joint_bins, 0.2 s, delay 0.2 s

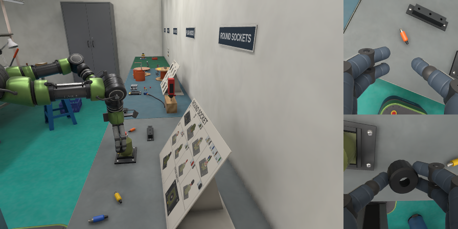R joints -19 23 65 28 -85 92, 569 -32 110, 6 -20 -98, 25 -95 21, 28, tips 0 -22 145, 12 23 146, -12 23 146. L joints 26 -14 112 50 -77 68, 488 307 191, 55 11 -83, 30 -95 7, 27, tips 0 22 145, 12 -22 147, -12 -21 147. Torso joints 788. Base. Camera 686 -786 531, 11 92 -37, 99 -12 0

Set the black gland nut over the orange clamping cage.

118 139 116 128 125 121 26 128 128 128 128 128 128 128 128 128 128 128 128 128 128 128 54 128 128 128 128 128 128 128 128 128 128 128 128 128
